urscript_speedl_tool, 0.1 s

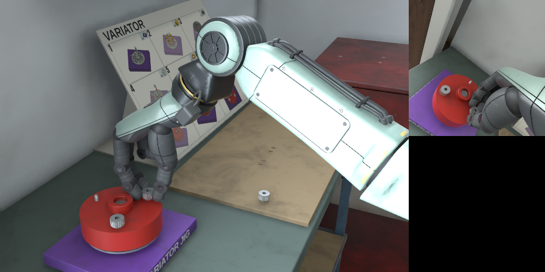R -84 386 622, 1 100 0, -90 1 44, 12, tips 21 41 149, 31 73 150, 8 72 151, -13 48 80. Camera 1278, 0 43 90, 100 0 0

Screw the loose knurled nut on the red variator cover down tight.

speedl(in_tool([0.007, 0.004, -0.004, 0.01, 0.00, 0.52]), a=5)
rq_move(255)
set_thumb([0.003, 0.064, -0.025])
set_index([-0.008, -0.034, -0.018])
set_middle([0.000, -0.038, -0.026])
set_ring([0.000, 0.000, -0.012])
